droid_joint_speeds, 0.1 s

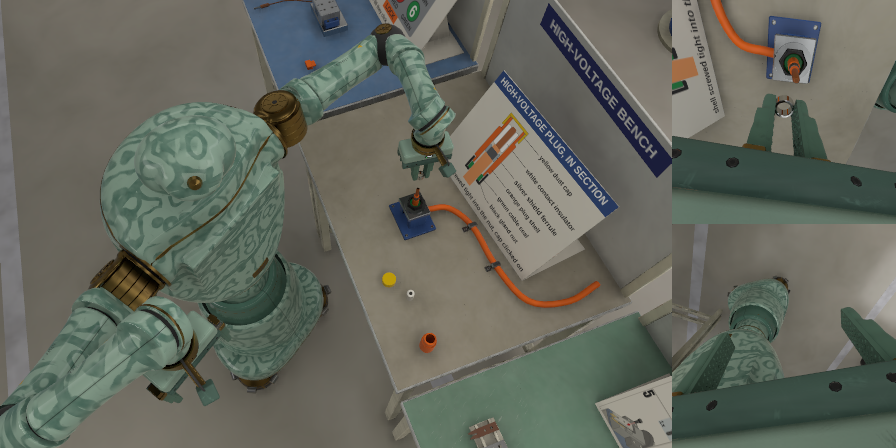R joints 150 58 -93 117 -104 146 -172, 318 -262 1233, 0 0 -100, 0 -100 0, 110. L joints 108 80 -82 123 147 -130 50, 379 367 1049, 0 1 -100, -67 -74 0, 18. Torso joints 290. Base. Camera 622 -246 2075, -29 34 -90, 81 58 -4

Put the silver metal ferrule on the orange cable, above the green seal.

[0.01, 0.00, 0.00, 0.00, 0.00, 0.00, -0.01, 0.00, -0.07, -0.15, -0.01, 0.00, -0.12, 0.12, 0.07, 1.00, -0.001, 0.000, 0.000, 0.00]
